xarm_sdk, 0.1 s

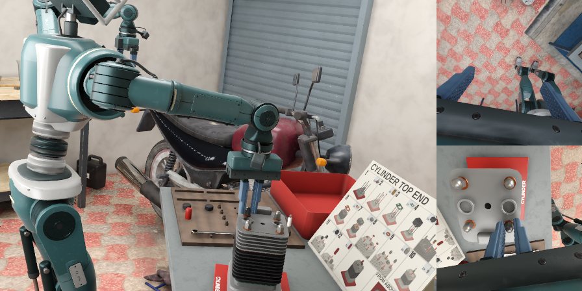R 236 -618 204, 0 0 -100, -92 40 0, 15. L 356 348 370, 0 0 -100, 0 -100 0, 110. Base. Camera -396 -1345 592, 57 78 -26, 82 -56 12
right.set_servo_cartesian([235.7, -618.5, 203.7, -180.0, -0.1, -113.3])
right.set_gripper_position(118)
left.set_servo_cartesian([356.2, 348.2, 370.4, 180.0, 0.0, 0.1])
left.set_gripper_position(850)
base.move(0.0, 0.0, 0.0)

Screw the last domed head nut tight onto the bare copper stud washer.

right.set_servo_cartesian([235.4, -617.5, 203.7, -180.0, -0.1, -126.3])
right.set_gripper_position(2)
left.set_servo_cartesian([356.2, 348.2, 370.7, 180.0, 0.0, 0.1])
base.move(-0.1, -0.1, 0.0)
